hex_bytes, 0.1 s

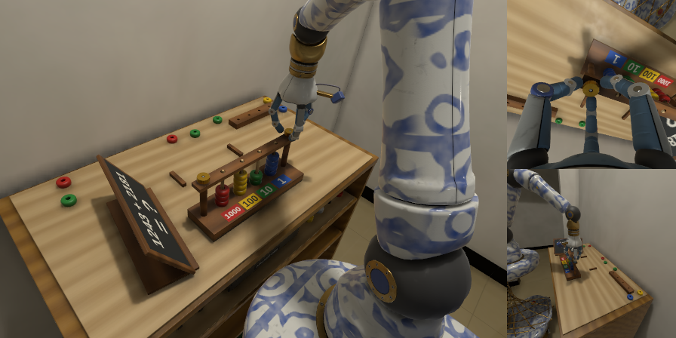R 132 417 655, 0 100 0, -78 0 -62, 31, tips 0 -23 146, 21 12 146, -20 12 146. Base. Camera 570, 6 64 76, 100 -10 0

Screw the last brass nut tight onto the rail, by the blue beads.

80580180280080155AC77800800800800800800800800800800800800
